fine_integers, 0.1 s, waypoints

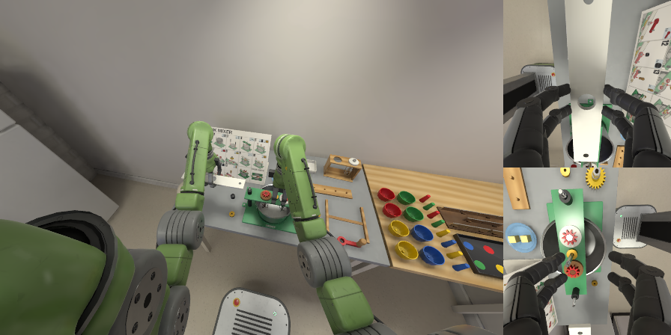R 503 -12 234, -1 -1 -100, -100 0 1, 64, tips 18 -40 146, 18 40 147, -18 41 146, -18 -40 146. L 521 290 226, 0 0 -100, 100 1 0, 44, tips 19 29 146, 18 -30 146, -18 -30 146, -18 30 146. Base. Camera 110 18 829, 64 14 -75, 22 -98 0
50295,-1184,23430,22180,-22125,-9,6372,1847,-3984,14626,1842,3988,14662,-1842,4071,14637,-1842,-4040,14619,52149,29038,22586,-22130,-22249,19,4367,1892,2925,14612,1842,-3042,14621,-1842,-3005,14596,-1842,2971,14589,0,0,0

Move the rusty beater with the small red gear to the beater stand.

54045,4410,18226,22226,-22169,87,6423,1847,-4002,14627,1842,4021,14664,-1842,4074,14613,-1842,-3982,14635,52110,29056,22635,-22209,-22271,-63,2872,1883,733,13865,1842,84,13474,-1842,118,13449,-1842,-31,13490,-43,-25,-1
